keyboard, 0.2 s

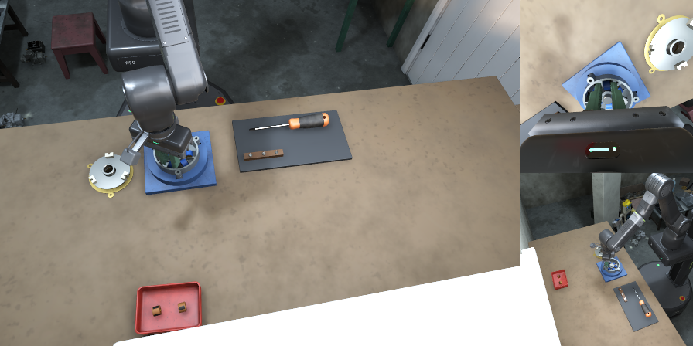R -160 690 396, 0 100 0, -94 0 34, 17. Base. Camera 750, 5 88 47, 100 -6 0

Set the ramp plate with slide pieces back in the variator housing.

> a9 r17 e2 z20
